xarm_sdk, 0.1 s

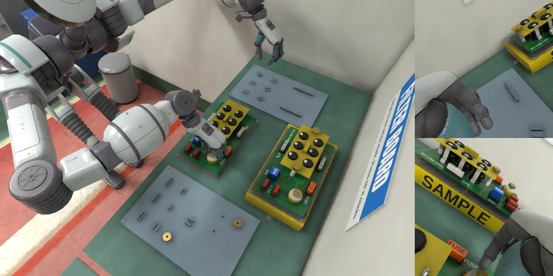R 764 -1 870, 4 0 -100, 100 -1 4, 16, tips 19 33 153, 26 82 155, 9 56 87. L 726 487 975, 1 -1 -100, -100 0 -1, 29, tips 22 -33 153, 34 -82 155, 9 -83 154. Base. Camera 1031 -477 1721, -31 50 -81, 84 54 2
right.set_servo_cartesian([763.9, -0.8, 870.2, 177.9, 0.0, 89.7])
right.set_gripper_position(115)
right.move_thumb(19.1, 32.7, 153.1)
right.move_index(25.6, 82.2, 154.9)
right.move_middle(9.0, 56.1, 86.8)
left.set_servo_cartesian([725.8, 486.6, 975.4, -179.4, -0.4, -89.9])
left.set_gripper_position(207)
left.move_thumb(21.8, -33.1, 152.8)
left.move_index(33.9, -82.2, 154.8)
left.move_middle(9.4, -82.7, 154.2)
base.move(0.0, 0.0, 0.0)

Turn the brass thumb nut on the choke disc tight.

right.set_servo_cartesian([764.1, -1.2, 870.3, 177.9, 0.0, 89.7])
right.set_gripper_position(48)
right.move_thumb(3.1, 40.7, 153.1)
right.move_index(40.6, 75.2, 154.9)
right.move_middle(8.9, 56.1, 86.9)
left.set_servo_cartesian([726.0, 486.4, 975.4, -179.4, -0.4, -89.9])
left.set_gripper_position(209)
left.move_thumb(21.9, -33.2, 153.2)
left.move_index(33.9, -82.3, 154.8)
left.move_middle(9.3, -82.3, 154.2)
base.move(0.0, 0.1, 0.0)
